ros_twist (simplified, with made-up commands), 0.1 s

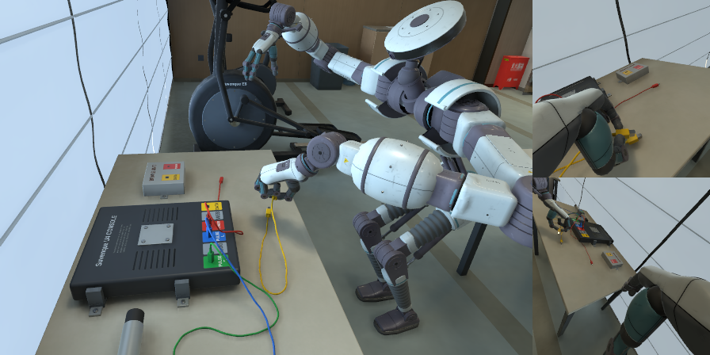R 603 -382 290, 0 0 -100, 87 50 0, 119, tips 21 -14 152, 30 130 154, 6 130 154. L 697 242 74, -5 -27 -96, -95 30 -4, 1, tips 23 -43 133, 28 -72 136, 9 -56 79. Base. Camera 947 1106 635, -22 -85 -48, -97 22 5

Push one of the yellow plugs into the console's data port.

right_twist: {linear: {x: 0.000, y: 0.000, z: 0.000}, angular: {x: 0.00, y: 0.00, z: 0.00}}
right_gripper: {position: 0.119}
right_thumb: {thumb_x: 0.000, thumb_y: 0.000, thumb_z: 0.000}
right_index: {index_x: 0.000, index_y: 0.000, index_z: 0.000}
right_middle: {middle_x: 0.000, middle_y: 0.000, middle_z: 0.000}
left_twist: {linear: {x: 0.146, y: 0.000, z: 0.059}, angular: {x: 0.81, y: -0.37, z: 0.01}}
left_gripper: {position: 0.000}
left_thumb: {thumb_x: 0.000, thumb_y: 0.000, thumb_z: 0.000}
left_index: {index_x: 0.000, index_y: 0.000, index_z: 0.000}
left_middle: {middle_x: 0.000, middle_y: 0.000, middle_z: 0.000}
cmd_vel: {linear: {x: 0.000, y: 0.000}, angular: {z: 0.00}}
